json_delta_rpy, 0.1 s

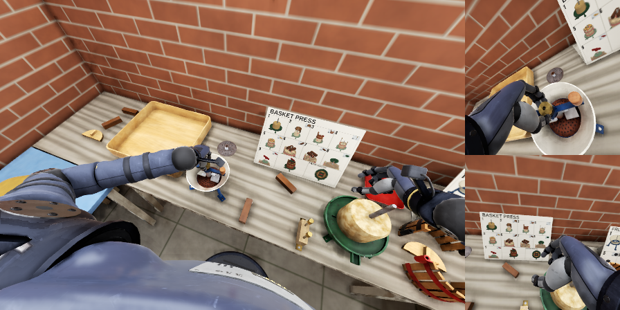R 449 -268 1100, 19 46 -87, 93 -37 0, 27, tips 15 18 125, 15 76 125, 6 44 74, -10 40 66, -21 39 60. L 450 239 953, 0 -1 -100, -99 -16 1, 22, tips 15 -30 124, 23 -68 125, 5 -65 124, -10 -43 56, -22 -42 50. Base. Head 17 55. Camera 118 22 1567, 55 17 -82, 29 -96 0

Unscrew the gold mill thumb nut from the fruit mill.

{"left": {"position": {"x": 0.4, "y": -0.1, "z": 1.1}, "rotation": {"roll": -0.2, "pitch": -0.1, "yaw": 8.4}, "grip": 0.07}}
